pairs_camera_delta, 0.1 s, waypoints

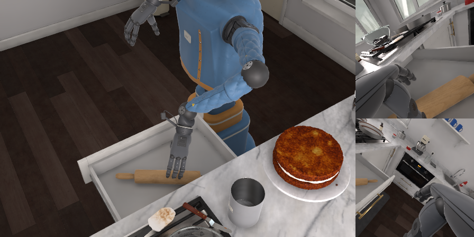R -134 -327 1498, 1 69 73, -85 38 -35, 96, tips 17 -13 122, 29 106 123, 6 107 125, -18 107 121. L -23 180 1465, -21 74 64, 5 -65 76, 89, tips 17 6 124, 28 -100 125, 6 -100 125, -17 -100 121. Camera 1291, -2 -69 -73

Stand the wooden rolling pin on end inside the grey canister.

R: position x=-1 y=+18 z=+18 rotation rx=+0.1 ry=+0.0 rz=+0.0 | L: position x=+0 y=+18 z=+19 rotation rx=+0.0 ry=+0.0 rz=+0.1 grip=+1 thumb thumb_x=+0 thumb_y=+0 thumb_z=+0 index index_x=+0 index_y=+0 index_z=+0 middle middle_x=+0 middle_y=+0 middle_z=+0 ring ring_x=+0 ring_y=+0 ring_z=+0
